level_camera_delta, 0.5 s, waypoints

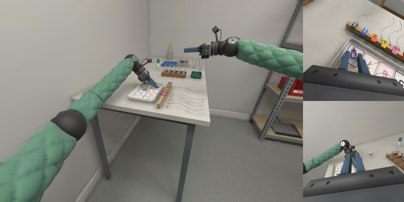R 190 95 763, -89 12 45, 45 0 89, 13. L 21 319 831, 69 72 3, 5 0 -100, 24. Camera 343, 0 47 88, 100 0 0

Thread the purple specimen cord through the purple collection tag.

R500500500500500501537 L499477500500500499500
